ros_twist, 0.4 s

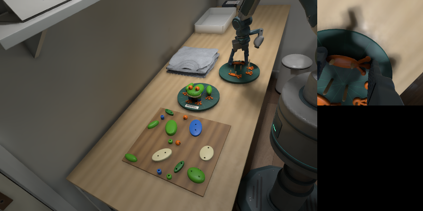R 317 -479 43, -14 -3 -99, -96 -23 15, 76. Base. Camera 302 673 748, 38 -65 -66, -92 -35 -18

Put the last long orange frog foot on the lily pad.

twist: {linear: {x: 0.000, y: 0.000, z: -0.022}, angular: {x: 0.00, y: 0.00, z: 0.00}}
gripper: {position: 0.072}
cmd_vel: {linear: {x: 0.000, y: 0.000}, angular: {z: 0.000}}
